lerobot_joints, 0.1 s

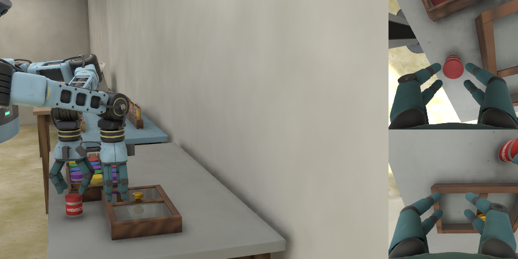R joints 115 61 -124 110 97 -75 -56, 446 -275 105, 0 0 -100, -20 98 0, 43, tips 19 -29 131, 19 30 131, -19 30 131, -19 -29 131. L joints 98 -15 -104 85 -80 75 89, 319 -157 85, 0 0 -100, 99 -13 0, 43, tips 19 29 131, 19 -30 131, -19 -29 131, -19 29 131. Torso joints 683. Base. Camera 575 -1508 502, 6 98 -19, 100 -6 -1
{"right_j1.pos": 114.8, "right_j2.pos": 60.6, "right_j3.pos": -123.9, "right_j4.pos": 110.4, "right_j5.pos": 97.3, "right_j6.pos": -74.8, "right_j7.pos": -56.3, "right_grip.pos": 38, "right_thumb_x.pos": 18.9, "right_thumb_y.pos": -29.3, "right_thumb_z.pos": 131.0, "right_index_x.pos": 18.6, "right_index_y.pos": 29.7, "right_index_z.pos": 131.0, "right_middle_x.pos": -18.6, "right_middle_y.pos": 29.6, "right_middle_z.pos": 131.3, "right_ring_x.pos": -18.6, "right_ring_y.pos": -29.0, "right_ring_z.pos": 131.3, "left_j1.pos": 98.2, "left_j2.pos": -14.8, "left_j3.pos": -104.2, "left_j4.pos": 84.6, "left_j5.pos": -80.3, "left_j6.pos": 74.7, "left_j7.pos": 89.5, "left_grip.pos": 38, "left_thumb_x.pos": 19.1, "left_thumb_y.pos": 29.2, "left_thumb_z.pos": 131.1, "left_index_x.pos": 18.6, "left_index_y.pos": -29.6, "left_index_z.pos": 130.6, "left_middle_x.pos": -18.6, "left_middle_y.pos": -29.1, "left_middle_z.pos": 131.4, "left_ring_x.pos": -18.6, "left_ring_y.pos": 29.1, "left_ring_z.pos": 131.4, "t1.pos": 683.4, "forward.pos": 0.0, "left.pos": 0.0, "turn_left.pos": 0.0}

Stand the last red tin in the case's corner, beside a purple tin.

{"right_j1.pos": 114.8, "right_j2.pos": 60.6, "right_j3.pos": -123.9, "right_j4.pos": 110.4, "right_j5.pos": 97.3, "right_j6.pos": -74.8, "right_j7.pos": -56.3, "right_grip.pos": 38, "right_thumb_x.pos": 19.0, "right_thumb_y.pos": -29.2, "right_thumb_z.pos": 131.0, "right_index_x.pos": 18.6, "right_index_y.pos": 29.8, "right_index_z.pos": 131.0, "right_middle_x.pos": -18.6, "right_middle_y.pos": 30.6, "right_middle_z.pos": 131.4, "right_ring_x.pos": -18.6, "right_ring_y.pos": -29.9, "right_ring_z.pos": 131.3, "left_j1.pos": 97.9, "left_j2.pos": -14.9, "left_j3.pos": -104.5, "left_j4.pos": 84.6, "left_j5.pos": -80.5, "left_j6.pos": 74.4, "left_j7.pos": 89.5, "left_grip.pos": 38, "left_thumb_x.pos": 19.0, "left_thumb_y.pos": 29.2, "left_thumb_z.pos": 131.1, "left_index_x.pos": 18.6, "left_index_y.pos": -29.8, "left_index_z.pos": 130.6, "left_middle_x.pos": -18.6, "left_middle_y.pos": -29.0, "left_middle_z.pos": 131.4, "left_ring_x.pos": -18.6, "left_ring_y.pos": 28.8, "left_ring_z.pos": 131.3, "t1.pos": 683.4, "forward.pos": 0.0, "left.pos": 0.0, "turn_left.pos": 0.0}
